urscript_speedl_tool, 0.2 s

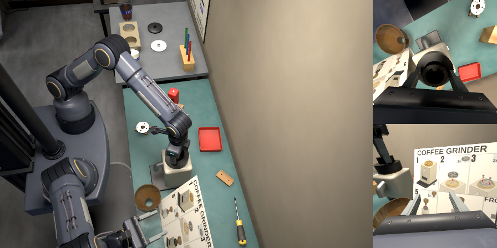R -43 1111 239, 85 25 47, 48 0 -88, 72. L 18 1038 492, 0 100 1, 32 0 95, 69. Base. Camera 1281, 5 85 52, 100 -5 0

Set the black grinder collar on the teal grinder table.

speedl(in_tool([0.000, 0.000, 0.000, 0.00, 0.00, 0.00]), a=5) # right
rq_move(88) # right
speedl(in_tool([0.000, -0.004, -0.001, -0.01, -0.01, 2.17]), a=5) # left
rq_move(94) # left
set_base([0.000, 0.000, 0.00])
